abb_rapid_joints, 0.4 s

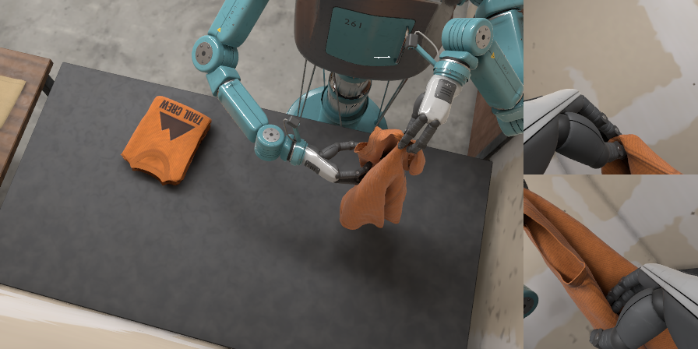R joints 47 30 -55 90 127 -39 12, 438 35 344, -51 85 -9, 86 51 0, 36, tips 15 22 125, 21 72 125, 4 73 125. L joints 78 24 -37 126 30 -103 59, 488 89 582, 55 -26 -79, -82 0 -57, 0, tips 16 -35 125, 22 -49 125, 4 -49 125. Torso joints 439. Base. Camera 901 -85 1528, -30 -8 -95, -21 98 -2
T_ROB_R: MoveAbsJ [46.6,29.9,-55.0,90.3,126.8,-39.3,12.1], vmax, fine, tool0;
T_ROB_R: g_MoveTo 35.7;
T_ROB_R: Set_thumb [15.2,21.6,124.5];
T_ROB_R: Set_index [21.2,72.1,125.2];
T_ROB_R: Set_middle [4.2,72.6,125.3];
T_ROB_L: MoveAbsJ [77.8,23.5,-37.1,126.0,30.0,-102.6,58.9], vmax, fine, tool0;
T_ROB_L: g_MoveTo 0.0;
T_ROB_L: Set_thumb [15.5,-35.2,125.1];
T_ROB_L: Set_index [21.9,-48.8,125.2];
T_ROB_L: Set_middle [3.7,-48.6,125.3];
Set_torso [438.9];
Set_base [0.0,0.0,0.0];

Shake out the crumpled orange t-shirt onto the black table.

T_ROB_R: MoveAbsJ [46.4,29.7,-54.9,90.4,126.5,-39.2,12.1], vmax, fine, tool0;
T_ROB_R: g_MoveTo 35.6;
T_ROB_R: Set_thumb [15.4,21.3,124.6];
T_ROB_R: Set_index [21.2,72.2,125.2];
T_ROB_R: Set_middle [4.2,72.8,125.3];
T_ROB_L: Set_thumb [20.5,-75.9,104.1];
T_ROB_L: Set_index [16.9,-22.6,110.6];
T_ROB_L: Set_middle [4.9,-35.2,117.2];
